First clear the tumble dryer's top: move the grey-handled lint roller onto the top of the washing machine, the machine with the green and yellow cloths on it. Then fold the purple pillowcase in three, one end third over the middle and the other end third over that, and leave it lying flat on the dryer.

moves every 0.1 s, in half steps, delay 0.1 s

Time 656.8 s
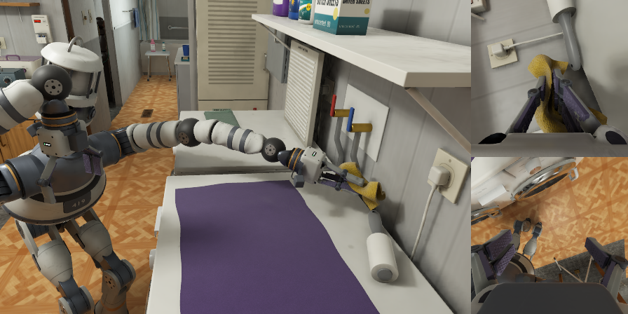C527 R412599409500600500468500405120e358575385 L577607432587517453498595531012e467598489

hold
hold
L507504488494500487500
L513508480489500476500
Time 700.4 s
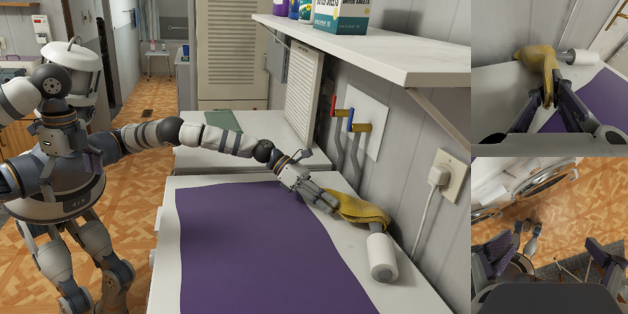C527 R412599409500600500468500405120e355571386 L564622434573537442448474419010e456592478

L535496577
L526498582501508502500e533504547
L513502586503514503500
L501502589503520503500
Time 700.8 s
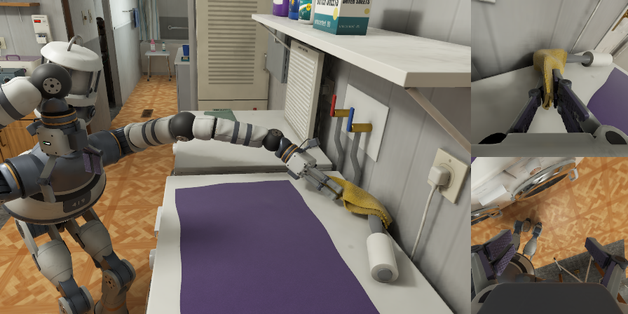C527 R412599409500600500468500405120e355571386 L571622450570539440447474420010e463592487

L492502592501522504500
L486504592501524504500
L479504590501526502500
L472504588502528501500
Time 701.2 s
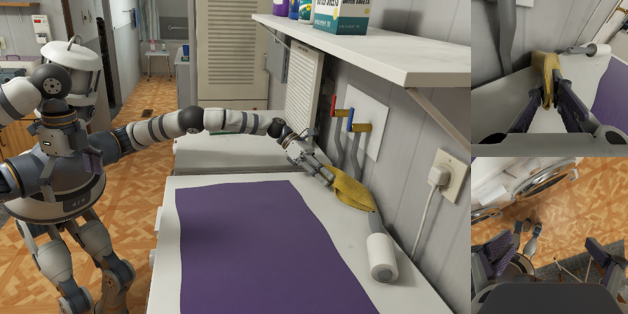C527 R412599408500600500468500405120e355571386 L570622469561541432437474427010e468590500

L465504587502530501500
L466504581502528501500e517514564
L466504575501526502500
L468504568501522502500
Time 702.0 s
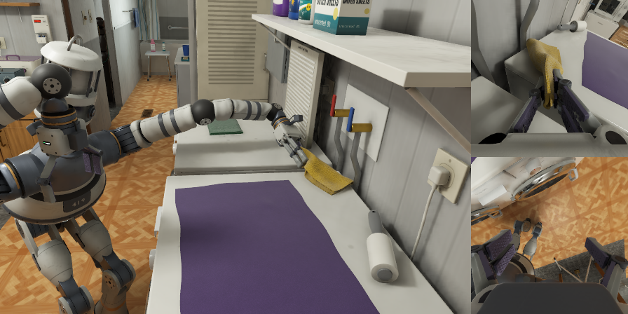C527 R412599409500600500468500405120e355571386 L558624500536544418418474450010e473593524

L476508551501516502500
L484504532
L493502511
hold
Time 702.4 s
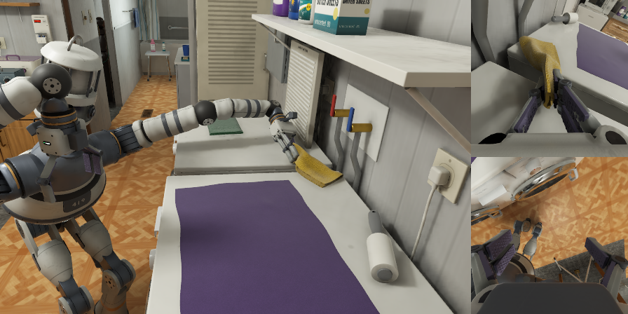C527 R412599409500600500468500405120e355571386 L553625509529545415414474457010e474597533

hold
L500500500
hold
hold
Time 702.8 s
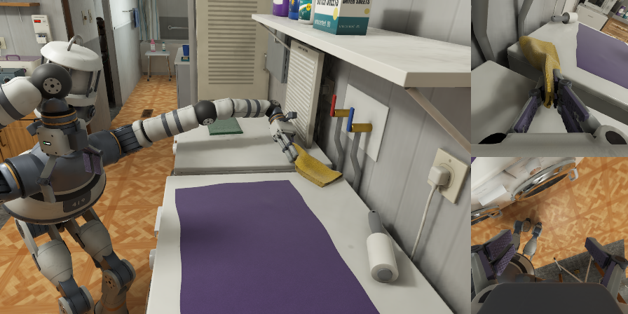C527 R412599409500600500468500405120e355571386 L553625510528545415414474457010e474597533

L498500501500502500540
L498500501500502500540
L500502500500500500540
L499502498500500500540
L499500498500502500540
L500498500500502500540
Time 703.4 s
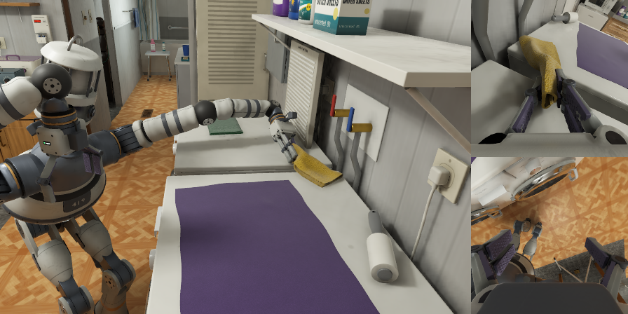C527 R412599408500600500468500405120e355571386 L553626510529545415414473457027e474597533

L500500500500500500540
L498500501500500500540
L500500500500500500540
L500500500500500500540
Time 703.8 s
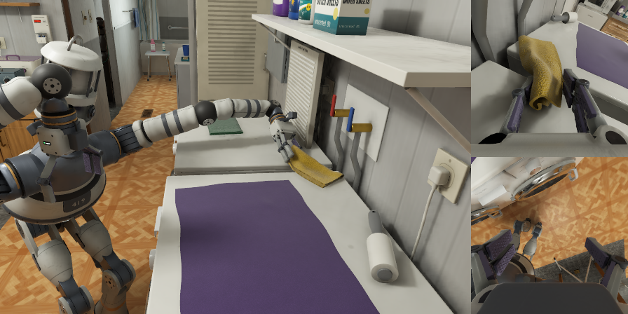C527 R412599408500600500468500405120e355571386 L553625509528545415414474457054e474597533

L500500500500500500540
L500500500500500500530
hold
hold
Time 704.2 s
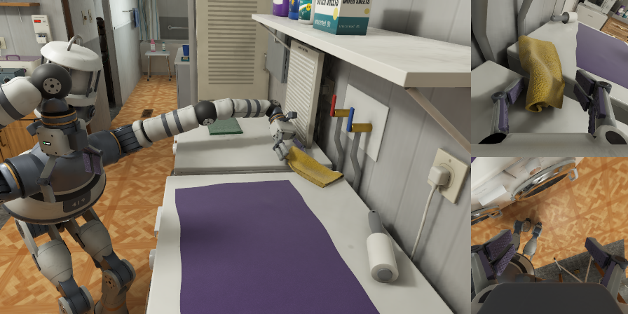C527 R412599408500600500468500405120e355571386 L553625510528545415414474457090e474597533

hold
hold
hold
hold
L497500511507490489470e488458466
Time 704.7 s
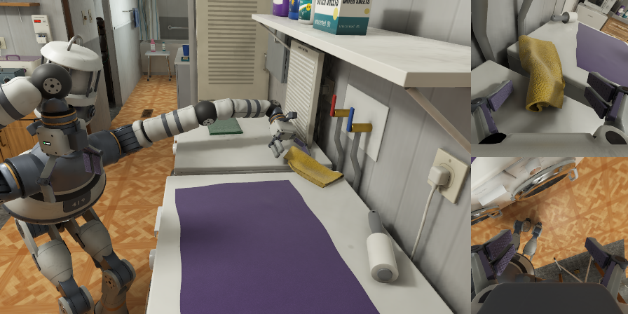C527 R412599408500600500468500405120e355571386 L553626510528545415414473457120e474597533

L490502524513480480500e476426440
L486498531515474475500e470426427
L487500533515476475500e477454430
L492500523512484484500e488480453
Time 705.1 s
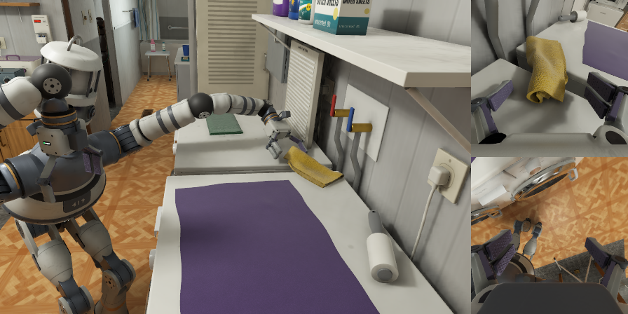C527 R412599408500600500468500405120e355571386 L551626513543546422417486446120e470587524

hold
hold
hold
hold
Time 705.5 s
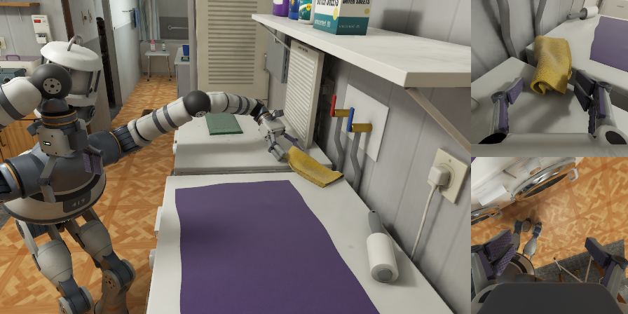C527 R412599409500600500468500405120e355571386 L551626516551546428420495440090e469584518

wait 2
L500500500500500500460
L500500500500500500460
L500500500500500500460
L500500500500500500460
L500500500500500500460
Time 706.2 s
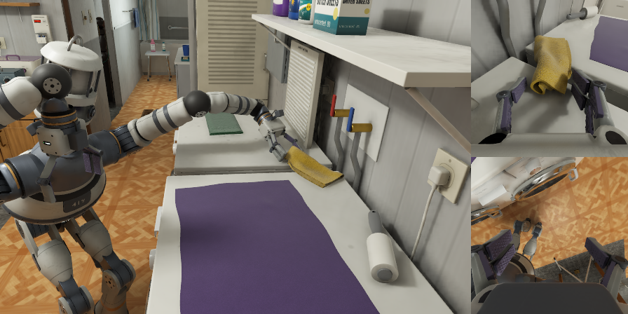C527 R412599408500600500468500405120e355571386 L550626516551547428420495440071e469584518

L500500500500500500490
L500500500500500500490
L502500499500500500490
L502502499500500500490
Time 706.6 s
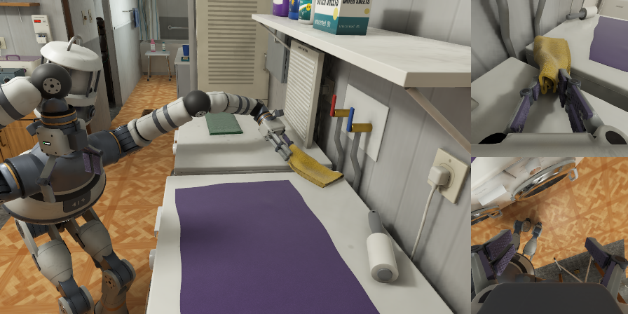C527 R412599408500600500468500405120e355571386 L550626516551547428420495440031e469584518

L500502500500500500490
L500500500502500499490
L502502501502500499490
L502502499500500500490
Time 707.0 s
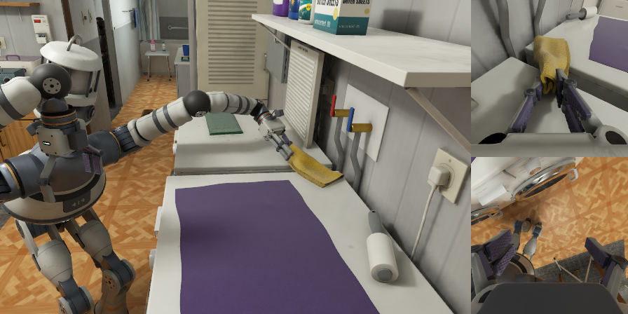C527 R412599408500600500468500405120e355571386 L550626516551547428420495441022e469584518

L499502498500500500490
L500502500500498500490
L502502499500500500493
L502502499500500500493
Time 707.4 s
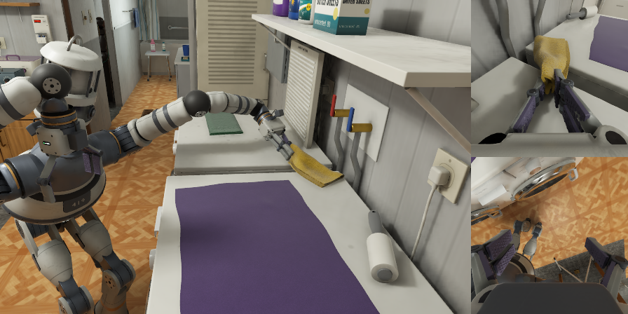C527 R412599408500600500468500405120e355571386 L550626516551547428420495440014e469584518

L499502498500500500491
L502502499500500500493
L502502501500500500494
L502502501500500500494
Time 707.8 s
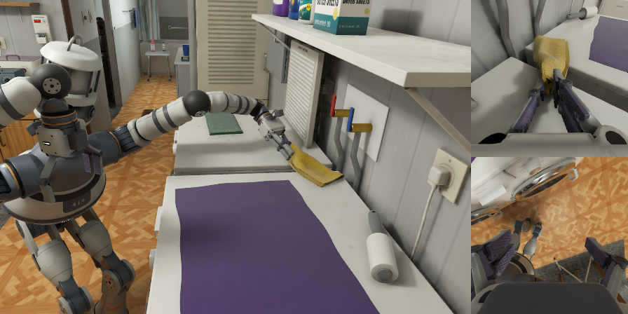C527 R412599408500600500468500405120e355571386 L550626516551547428420495440012e469584518

L500502500500500500494
L500502500500500500495
L500502500502500499495
L500502500502500499495
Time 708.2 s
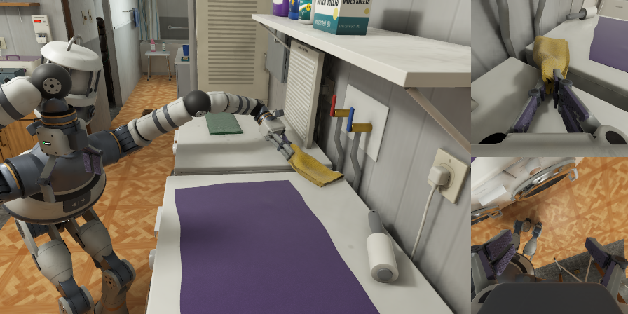C527 R412599409500600500468500405120e355571386 L550626516551546427420495441011e469584518

hold
hold
hold
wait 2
L503466491500494500500e497496476
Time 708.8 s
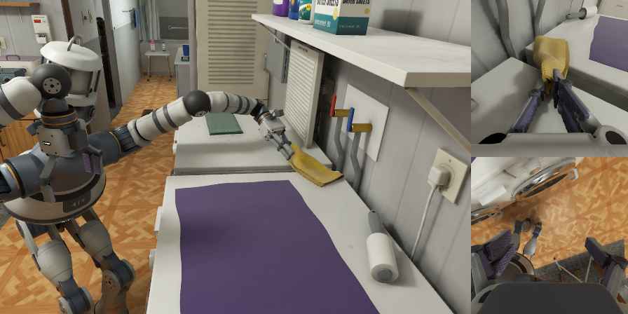C527 R412599408500600500468500405120e355571386 L550626516551547428420495441010e469584518

L508432479498490499500e490490459
L509412468497490497500e484486453
L509412466496488495500e483484457
L511414461496484495500e481486451
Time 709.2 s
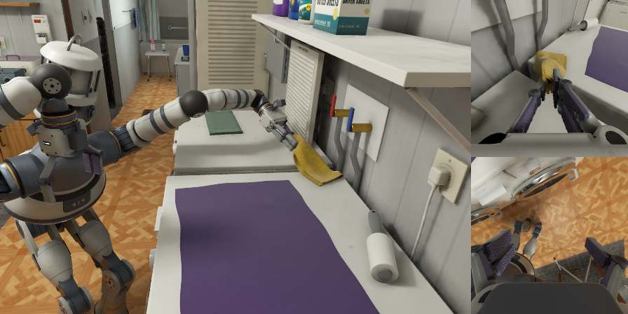C527 R412599408500600500468500405120e355571386 L552613512555546430423495436010e467582512

L515416454494482495500e475484451
L518422442494478495500e470482446
L521428437494474493500e464482442
L521436431496474493500e464492436
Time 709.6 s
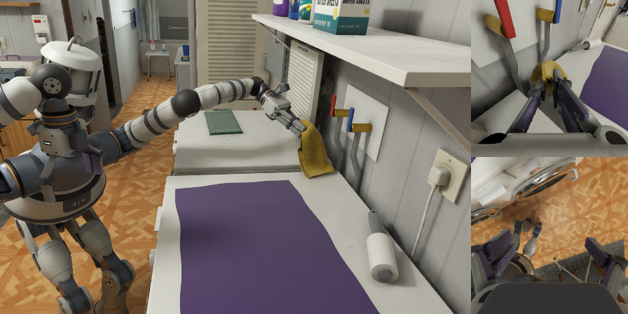C527 R412599409500600500468500405120e355571386 L555597502565542437432495427010e462579503

L522442427496474493500
L521456425496476495500
L520466425496478495500
L518478428499482496500
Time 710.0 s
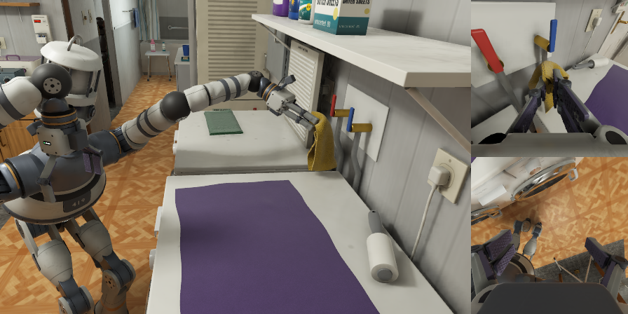C527 R412599409500600500468500405120e355571386 L559586487576538448445495416009e456578491

L517486430499484496500
L517492432499486496500
L516496433499488496500e495526468
L516498435499488498500
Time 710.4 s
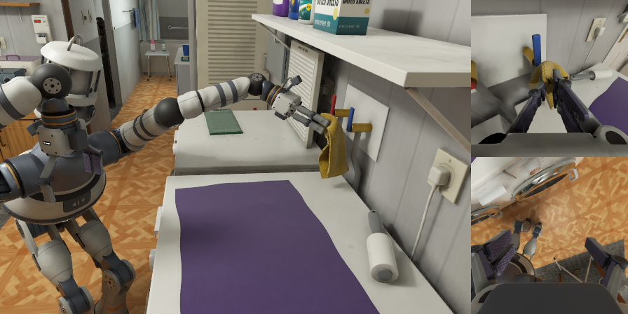C527 R412599408500600500468500405120e355571386 L563583473582536456454495411009e453581484

L514498435498488499500
L514496433497490497500
L513498440499490496500
L509498460
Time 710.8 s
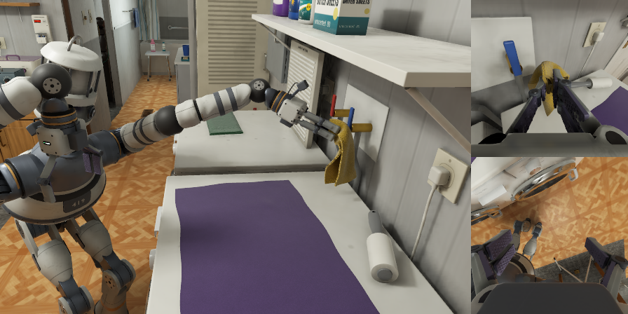C527 R412599408500600500468500405120e355571386 L566583459585535461460494408009e453585480

L504500484
hold
hold
L501500502500498500500
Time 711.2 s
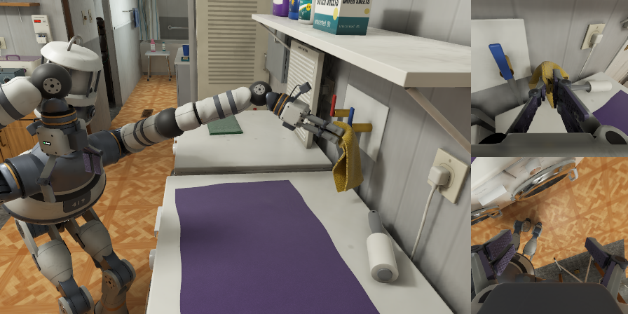C527 R412599409500600500468500405120e355571386 L566583456586534463462495408009e454587479

hold
L500500500
hold
hold
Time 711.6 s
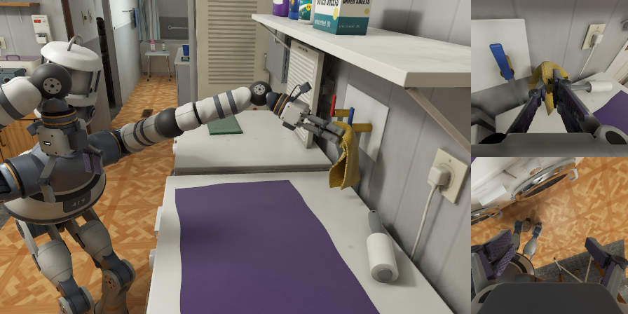C527 R412599408500600500468500405120e355571386 L567583456586534463462495408009e454587479

hold
hold
hold
hold
